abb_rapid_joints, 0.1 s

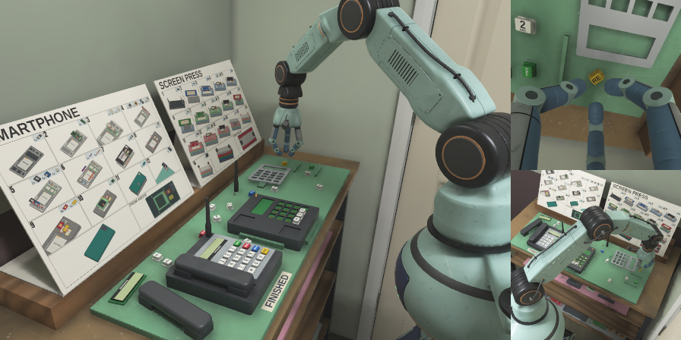R joints 41 44 78 7 53 -25, 438 -393 63, 0 0 -100, 94 -34 0, 23, tips 0 -20 146, 17 10 146, -17 10 146. Torso joints 282. Base. Camera 159 755 526, 29 -86 -41, -95 -32 2
MoveAbsJ [41.1,43.6,78.1,6.5,52.8,-25.0], vmax, fine, tool0;
g_MoveTo 23.3;
Set_thumb [0.0,-20.0,146.2];
Set_index [16.8,9.6,146.2];
Set_middle [-16.9,9.8,146.2];
Set_torso [282.4];
Set_base [0.0,0.0,0.0];

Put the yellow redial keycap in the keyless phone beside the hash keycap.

MoveAbsJ [40.8,45.1,78.5,6.7,50.8,-25.0], vmax, fine, tool0;
Set_index [16.6,9.7,146.2];
Set_middle [-16.9,9.9,146.2];
